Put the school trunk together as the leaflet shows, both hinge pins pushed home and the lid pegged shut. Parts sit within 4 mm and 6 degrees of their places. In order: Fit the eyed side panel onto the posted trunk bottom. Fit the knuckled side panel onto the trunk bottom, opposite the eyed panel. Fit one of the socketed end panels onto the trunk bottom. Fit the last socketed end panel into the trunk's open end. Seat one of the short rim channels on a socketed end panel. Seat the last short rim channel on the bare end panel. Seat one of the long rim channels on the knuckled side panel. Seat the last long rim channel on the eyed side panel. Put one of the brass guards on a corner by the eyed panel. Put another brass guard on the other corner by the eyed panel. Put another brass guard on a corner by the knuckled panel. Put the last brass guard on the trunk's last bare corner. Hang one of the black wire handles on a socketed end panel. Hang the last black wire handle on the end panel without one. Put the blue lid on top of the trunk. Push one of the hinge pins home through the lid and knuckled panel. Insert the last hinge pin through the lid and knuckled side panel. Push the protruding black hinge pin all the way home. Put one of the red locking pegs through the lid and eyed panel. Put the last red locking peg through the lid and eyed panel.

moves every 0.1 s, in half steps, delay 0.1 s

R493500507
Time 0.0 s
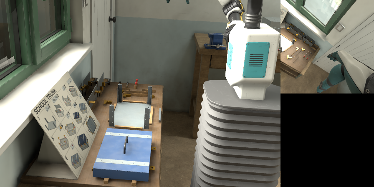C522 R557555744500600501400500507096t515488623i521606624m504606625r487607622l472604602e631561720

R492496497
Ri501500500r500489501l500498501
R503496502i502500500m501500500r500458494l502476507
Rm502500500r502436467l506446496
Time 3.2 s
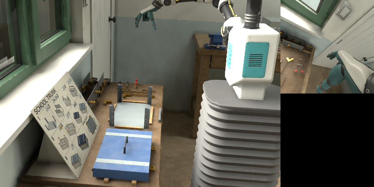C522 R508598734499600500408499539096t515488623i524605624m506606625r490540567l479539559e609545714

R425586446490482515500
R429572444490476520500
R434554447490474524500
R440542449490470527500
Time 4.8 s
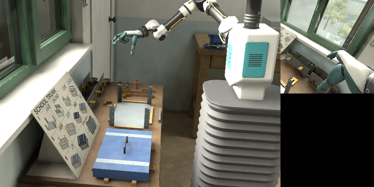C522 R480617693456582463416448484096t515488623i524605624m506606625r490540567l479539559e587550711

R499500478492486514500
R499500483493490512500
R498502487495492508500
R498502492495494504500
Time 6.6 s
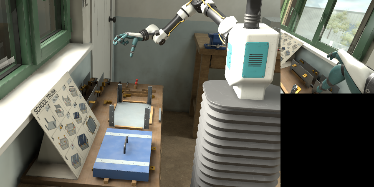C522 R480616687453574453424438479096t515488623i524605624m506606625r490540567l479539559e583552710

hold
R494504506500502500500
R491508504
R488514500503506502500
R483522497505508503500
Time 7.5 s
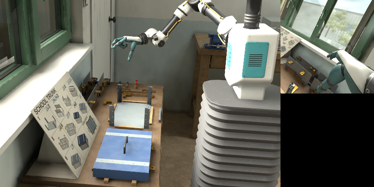C522 R478622685448576462424438481096t515488623i524605624m506606625r490540567l479539559e577550706

R494528501510508499500
R496518502
hold
hold
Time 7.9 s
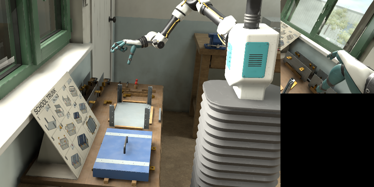C522 R477627685446578468423439481096t515488623i524605624m506606625r490540567l479539559e574549703

hold
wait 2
R493502503
hold
R495502504
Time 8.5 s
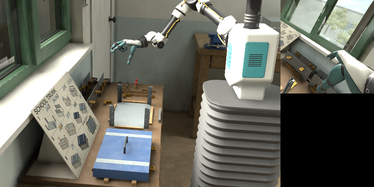C522 R477627685446578468423439481096t515488623i524605624m506606625r490540567l479539559e573548702

hold
hold
hold
R505472526491504511500
R513442551483508520500
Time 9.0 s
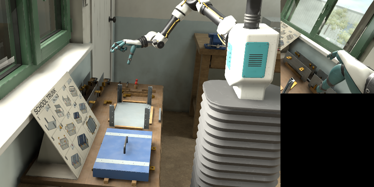C522 R477627685446578468423439481096t515488623i524605624m506606625r490540567l479539559e573548703

R524424567478508528500
R528428565478508528500
R529434560477508530500
R524440555477508530500
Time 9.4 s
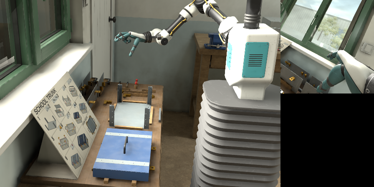C522 R481613695433565463433426493096t515488623i524605624m506606625r490540567l479539559e590554714

R521450549478506528500
R520456543479506530500
R517462537479508530500
R514446527481506535500e580668515
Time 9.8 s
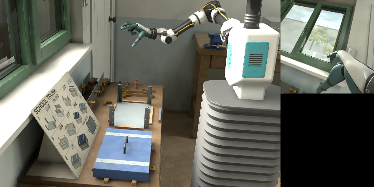C522 R487601703421545458448415507096t515488623i524605624m506606625r490540567l479539559e606568722

R502464520475508532500e561720493
R490486513471506527500
R474498505468504520500
R461490495470502519500
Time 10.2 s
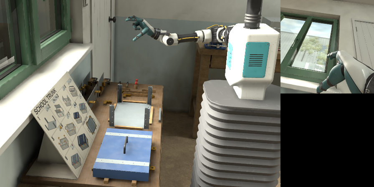C522 R490592706412522457466409523096t515488623i524605624m506606625r490540567l479539559e617603721

R445490482469500511500
R433498475471496501500
R427514469480492490500
R426530463490490482500
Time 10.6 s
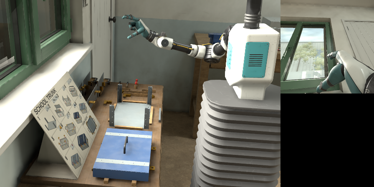C522 R483589701411507455473413541096t515488623i524605624m506606625r490540567l479539559e607627710

R431546459501488475500
R435554460508486472500
R444560461515486469500
R454560460516484470500
